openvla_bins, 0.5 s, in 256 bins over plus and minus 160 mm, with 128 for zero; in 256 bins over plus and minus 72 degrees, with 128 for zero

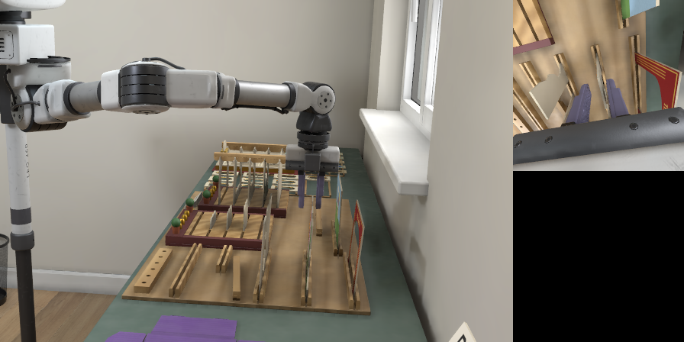R 115 67 1456, -3 98 21, 100 5 -7, 25. Base. Camera 526, 3 -98 -22

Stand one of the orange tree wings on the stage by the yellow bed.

128 128 128 128 128 128 0 128 128 128
